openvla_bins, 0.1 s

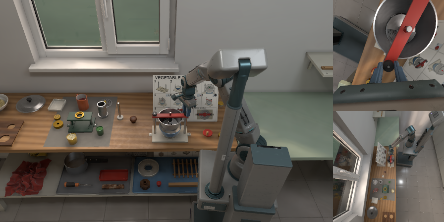R 115 11 1627, -2 75 66, -52 -57 63, 27. Base. Camera 1272, 1 -75 -67

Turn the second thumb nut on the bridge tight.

128 128 128 128 160 157 0 128 128 128
